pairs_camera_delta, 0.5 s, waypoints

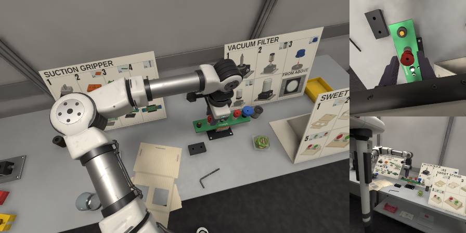R 139 5 596, 3 49 87, -21 -85 49, 37. Base. Camera 655, -4 -49 -87

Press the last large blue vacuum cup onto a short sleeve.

position x=-29 y=-18 z=-35 rotation rx=+0.0 ry=+2.1 rz=+3.7 grip=+21 | base forward=+0 left=+0 turn_left=+0.0
